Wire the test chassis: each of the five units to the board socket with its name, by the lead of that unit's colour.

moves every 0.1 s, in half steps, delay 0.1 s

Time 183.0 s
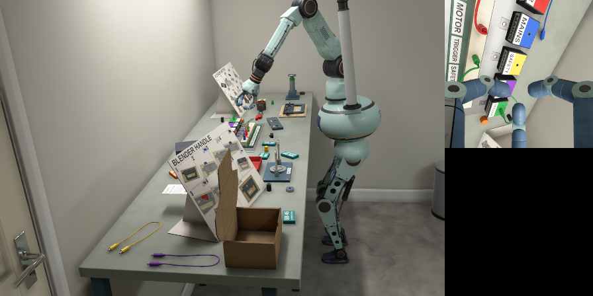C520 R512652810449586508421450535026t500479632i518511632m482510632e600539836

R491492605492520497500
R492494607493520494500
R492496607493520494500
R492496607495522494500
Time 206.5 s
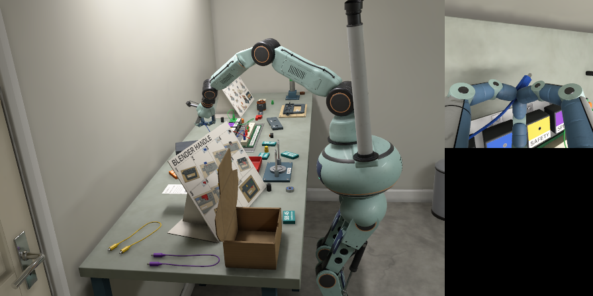C520 R464667802478583551571478567002t500489632i506503630m492505632e542572729

R528472494471518509500i496499498m507493494
R530484493469520510500t500504498i497500499m506494495
R528490494469520510500t500505497i497499498m507493494
R529492496469520510500t500504498i498499499m506494495
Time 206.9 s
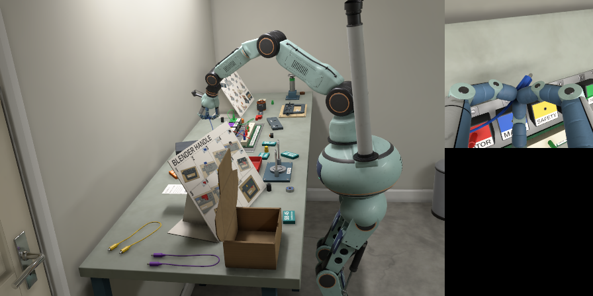C520 R470661800477590536580497559002t500489632i505503630m492505633e548566730

R527492496468518508500t500504497
R527494496468518506500t500505497i497499499m507495495
R524496495469518505500
R524496495468520506500
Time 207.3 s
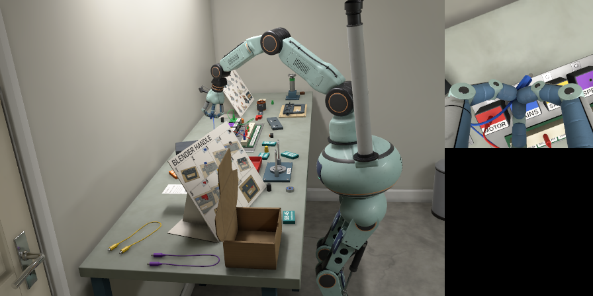C520 R476659798475595518588515546002t500489632i506503630m492505633e552564734

R524494495467518504500
R522492496469516503500
R521492497468516502500
R519490498466518502500
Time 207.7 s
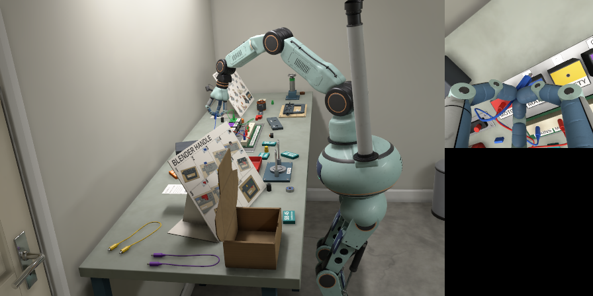C520 R482658796472596497592528526002t500489633i506503630m492505633e556566741

R519490498467516500500
R517486499467516500500
R515486500467516500500
R515488500464514499500
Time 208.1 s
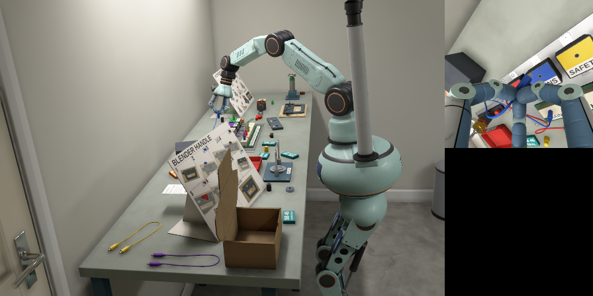C520 R486655795469592477594533506002t500489633i506503630m492505633e558570747

R515494500464514499500
R513502499466514498500
R513516499468512497500
R511546499470510496500
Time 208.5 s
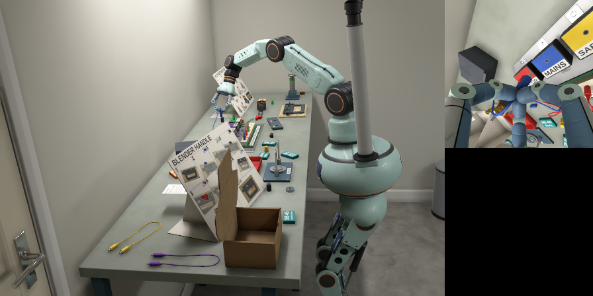C520 R489654794467585458594531488002t500489633i506503630m492505633e559579754

R507568501474508496500
R503564501486506498500
R502548499496502500500
R502524499
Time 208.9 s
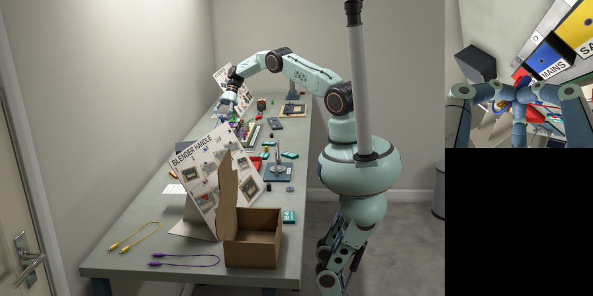C520 R490665794466578448594526479002t500489633i506503630m492505633e558589758

R500508500
hold
hold
R501508502
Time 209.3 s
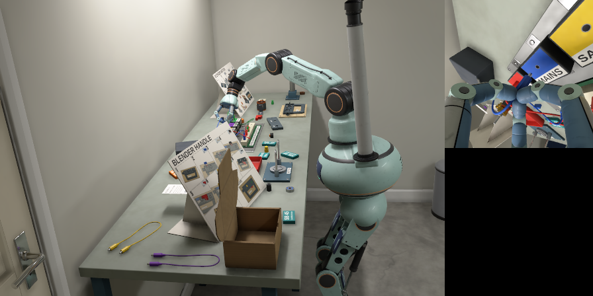C520 R490668794466578447594526479002t500489633i506503630m492505633e558591759

R502514505
R502518505
R503516503
R503514497
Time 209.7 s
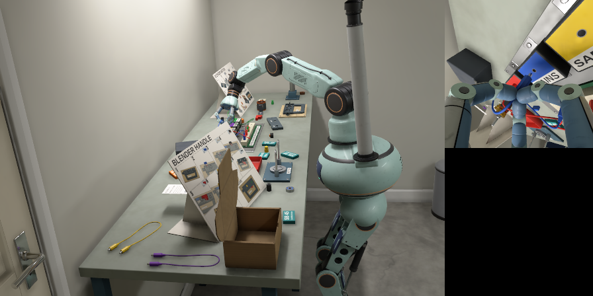C520 R490671795466578447594526479002t500489633i506503630m492505633e558593760

R500512491
R499510489
R500508491
R500508496
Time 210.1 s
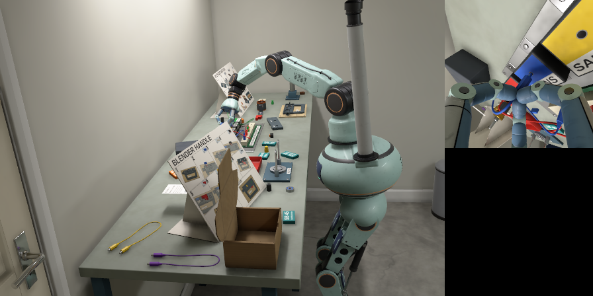C520 R491673793466578447594527479002t500489633i506503630m492505633e558592759

R500508500
hold
Ri496498498m508495494
R500504500t500507496i495498497m509494493
